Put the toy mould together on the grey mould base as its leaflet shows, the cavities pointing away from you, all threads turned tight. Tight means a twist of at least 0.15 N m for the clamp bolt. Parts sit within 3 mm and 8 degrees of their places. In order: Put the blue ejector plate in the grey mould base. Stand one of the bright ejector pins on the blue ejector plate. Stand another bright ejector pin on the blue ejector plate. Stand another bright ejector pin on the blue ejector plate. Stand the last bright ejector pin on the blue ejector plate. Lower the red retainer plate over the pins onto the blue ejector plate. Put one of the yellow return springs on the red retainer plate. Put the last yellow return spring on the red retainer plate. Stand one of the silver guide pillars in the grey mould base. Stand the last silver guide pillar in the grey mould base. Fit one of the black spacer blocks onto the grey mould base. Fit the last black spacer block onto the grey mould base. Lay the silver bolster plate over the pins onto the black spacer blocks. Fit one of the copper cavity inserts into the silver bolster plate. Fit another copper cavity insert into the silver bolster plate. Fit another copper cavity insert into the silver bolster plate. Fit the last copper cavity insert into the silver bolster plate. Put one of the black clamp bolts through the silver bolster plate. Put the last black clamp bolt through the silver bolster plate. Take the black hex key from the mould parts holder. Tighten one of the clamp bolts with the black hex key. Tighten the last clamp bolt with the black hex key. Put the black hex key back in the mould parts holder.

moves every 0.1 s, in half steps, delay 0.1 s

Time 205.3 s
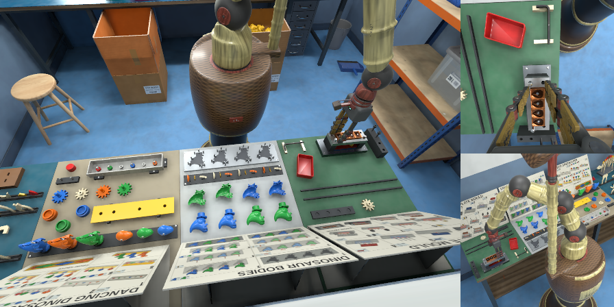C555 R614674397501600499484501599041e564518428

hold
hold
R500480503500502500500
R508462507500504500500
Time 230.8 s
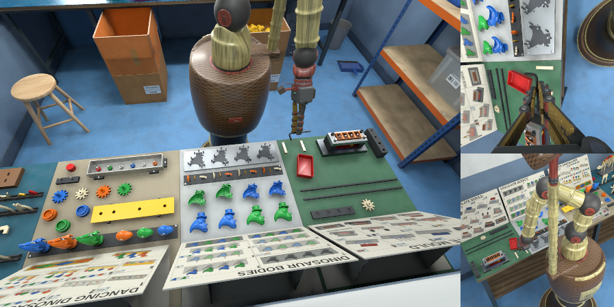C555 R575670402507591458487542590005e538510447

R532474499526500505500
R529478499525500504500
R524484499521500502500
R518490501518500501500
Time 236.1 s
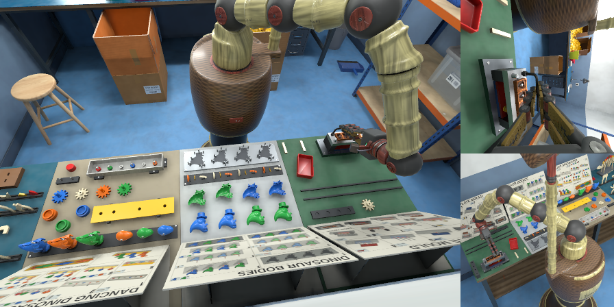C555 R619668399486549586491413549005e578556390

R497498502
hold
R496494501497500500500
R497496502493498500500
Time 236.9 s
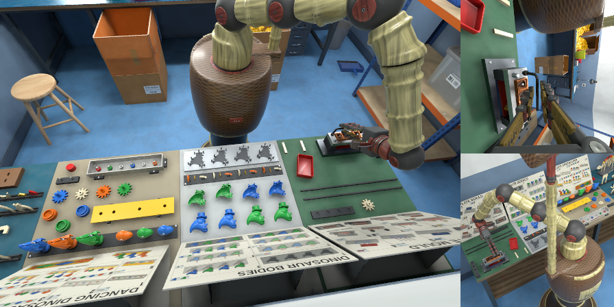C555 R619668400486560579492420559015e577546395

R498494507453498497540
R499494506451498494540
R496496505451496494540
R496494505450496493540
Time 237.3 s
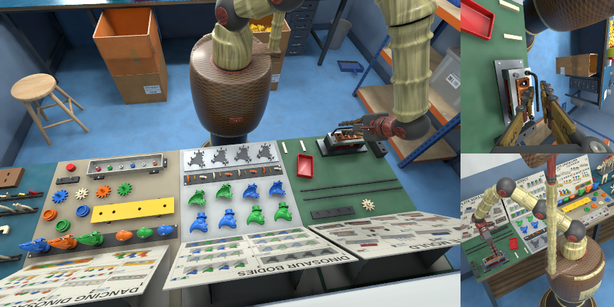C555 R619668401488582555489443582015e575528407

R496496505450498493540
R498496507450498493540
R496496505452496493540
R496496505458496494536
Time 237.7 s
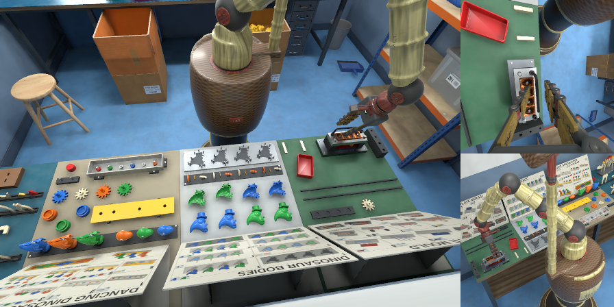C555 R619668401492597523486476596043e572515421

R496498505464498495500
R497498502472498496500
R498496501483500498500
R498496501492500499500
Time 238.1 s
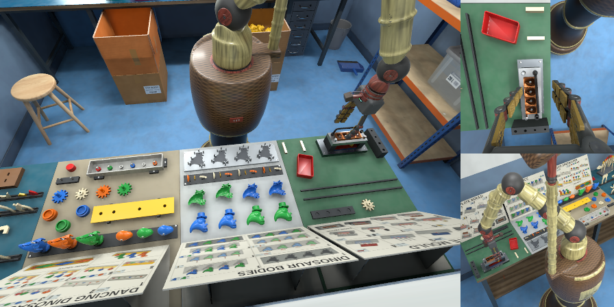C555 R619668402496600500484499599075e572510429

hold
R497498502
hold
hold
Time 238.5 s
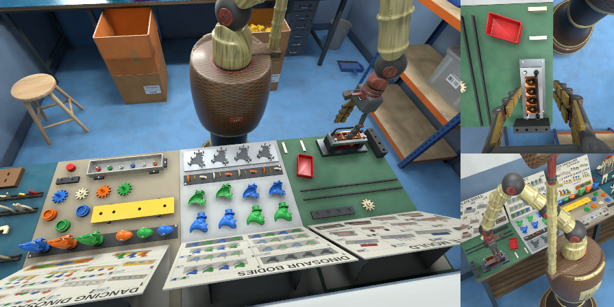C555 R619668402496600498484501599075e572510429

hold
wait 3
R506498491502500496500
R514500479504500492500
R521502462504500492500
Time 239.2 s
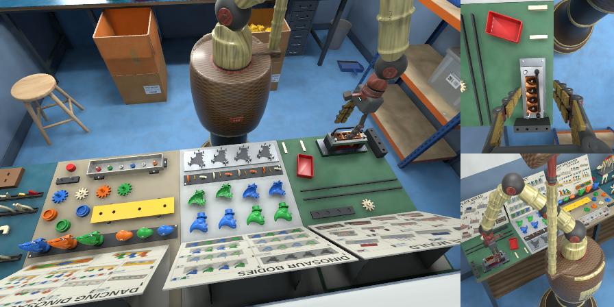C555 R621668400498600500484500599075e572511427

R521502447
R511500432
R493498420
R458496419
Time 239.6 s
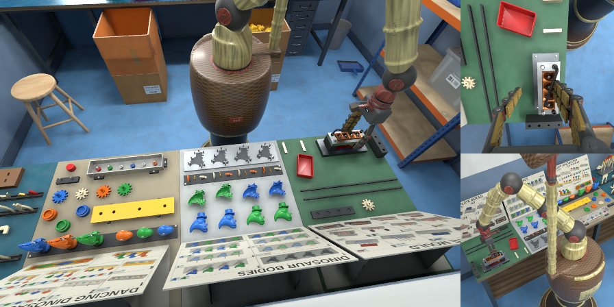C555 R623669386500600501484499599075e572515420

R423496433
R398496474
R394496519
R416496568
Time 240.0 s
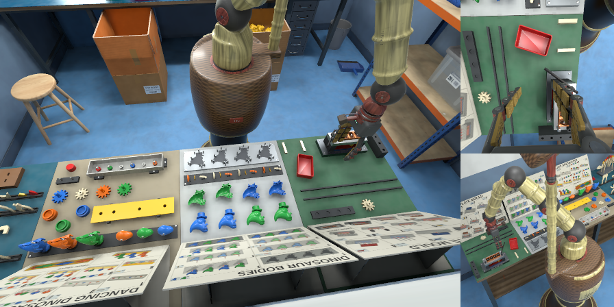C555 R605669379500600501484499599075e563511415

R451498599
R506498605
R549498593
R589498553
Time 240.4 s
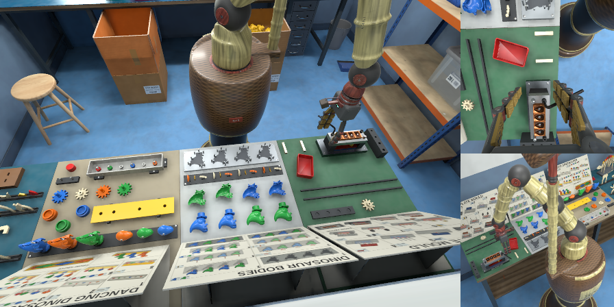C555 R604669399500600500484500599075e564507425

R603498511
R592496456
R565496419
R516496398
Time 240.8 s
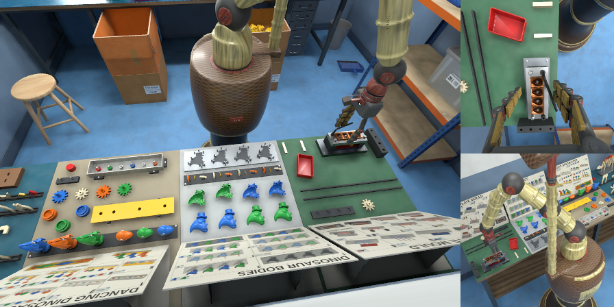C555 R623670390499600501484499599075e572514423

R472496401
R425496429
R397496469
R395496523
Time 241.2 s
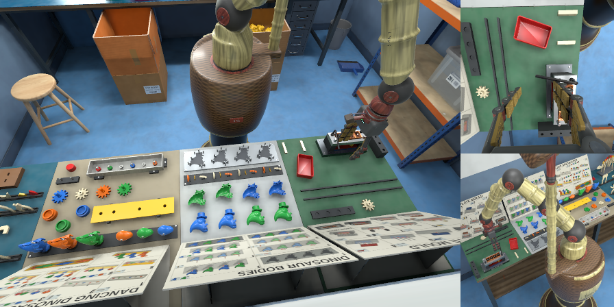C555 R611670378500600501484499599075e565513414

R415496566
R457498599
R503498608
R551498589
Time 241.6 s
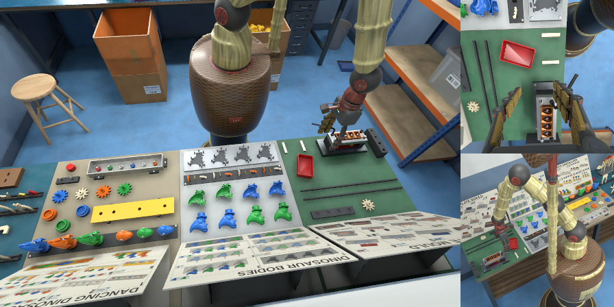C555 R601670395500600500484500599075e562507422

R586496556
R601496505
R595496460
R561496417
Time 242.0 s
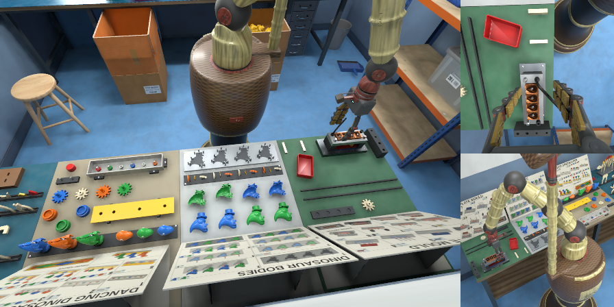C555 R620670398499600500484500599075e571512426

R521496397
R466496403
R425498426
R398496474
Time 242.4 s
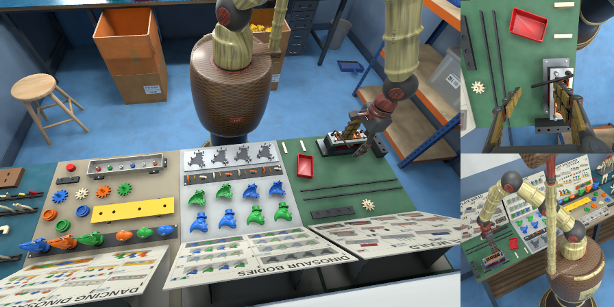C555 R616670379500600501484499599075e568515415

R393496520
R417496569
R453498597
R506498605
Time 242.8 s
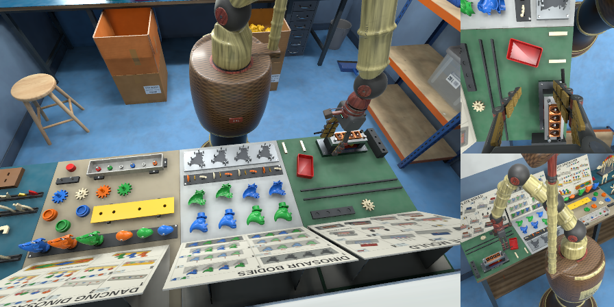C555 R600670389501600500484500599075e561508419

R549498593
R587496553
R603496508
R592498456
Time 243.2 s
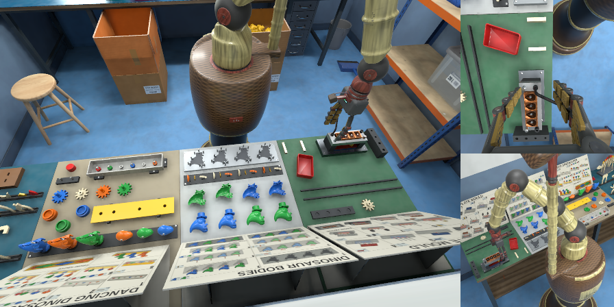C555 R615670401499600500484500599075e569510427

R565498419
R515496399
R469494401
R423494430
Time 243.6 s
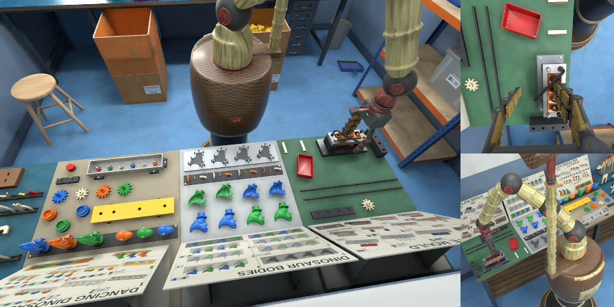C555 R621670382499600501484499599075e570516417

R397496469
R396498525
R414498569
R458498598
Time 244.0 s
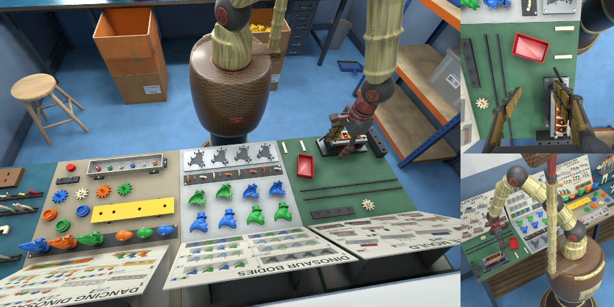C555 R600670386501600500484500599075e561510417

R502498606
R553498588
R586498558
R595496514
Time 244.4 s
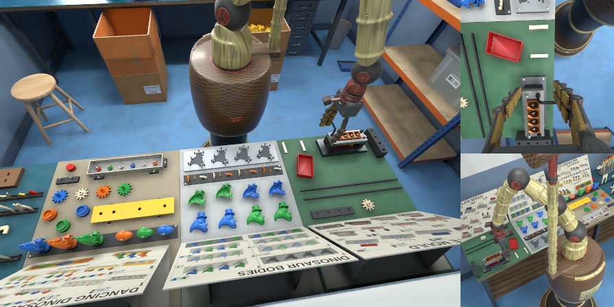C555 R609670401500600500484500599075e567509427

R583496481
R557496460
R536496458
R518494467
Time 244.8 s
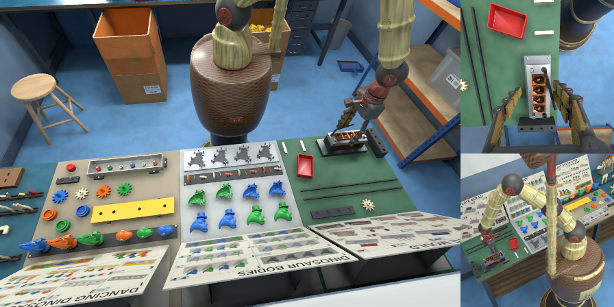C555 R623671395499600501484499599075e572514425

R508494477
R502496489
hold
hold
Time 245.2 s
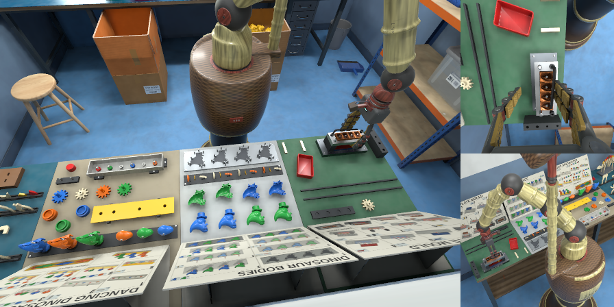C555 R624671393499600501484499599076e572515423

hold
hold
hold
R496494511497500500460
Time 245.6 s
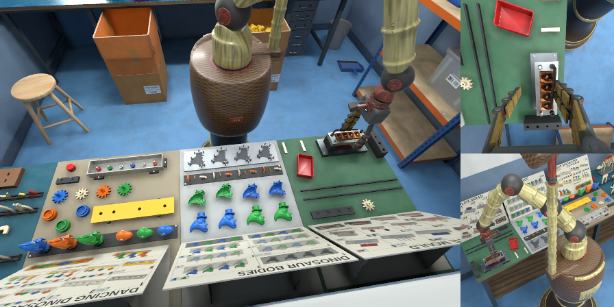C555 R624671392499600501484499599076e572515423

R489492526497500502500
R477490537496502505500
R470490537496504508500
R468490531499506508500
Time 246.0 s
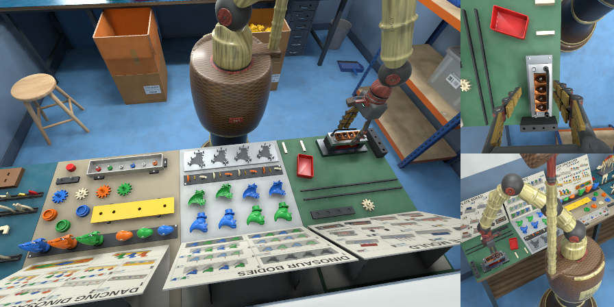C555 R620670398497600499486501599075e572513427

R475490524500504507500
R487494512
hold
R497498502498500501500
